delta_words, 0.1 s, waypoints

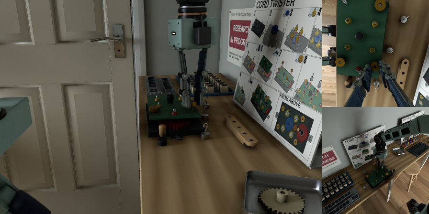R 71 188 663, 1 100 1, 90 -1 44, 22. Base. Camera 261, -1 30 95, 100 2 0

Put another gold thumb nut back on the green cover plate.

R left 1 down 6 away 1 cw 54 tipleft 1 close 22 B500500500
